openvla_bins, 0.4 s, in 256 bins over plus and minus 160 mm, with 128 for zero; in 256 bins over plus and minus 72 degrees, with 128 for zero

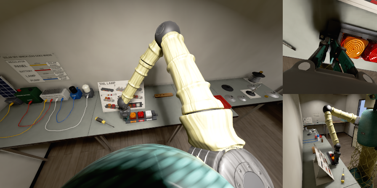R -130 218 851, 0 69 73, 100 -5 5, 12. Base. Head -22 46. Camera 808, 0 -69 -72

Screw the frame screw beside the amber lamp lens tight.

118 126 130 128 174 177 15 128 128 128 128 128
